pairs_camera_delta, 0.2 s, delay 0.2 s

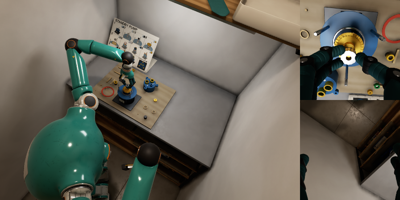R -28 298 752, -11 57 82, -16 -82 55, 126, tips 0 -75 146, 12 74 147, -12 74 147. L -153 -102 1232, -11 57 82, -87 -45 20, 16, tips 0 17 145, 12 -15 146, -12 -17 147. Base. Camera 1145, 11 -57 -82

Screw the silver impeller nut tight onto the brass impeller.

L: position x=-1 y=+6 z=+9 rotation rx=+0.0 ry=+0.0 rz=+0.1 grip=-15 thumb thumb_x=+0 thumb_y=-12 thumb_z=-5 index index_x=+0 index_y=+8 index_z=-3 middle middle_x=+0 middle_y=+12 middle_z=-4 | base forward=+0 left=+0 turn_left=+0.0
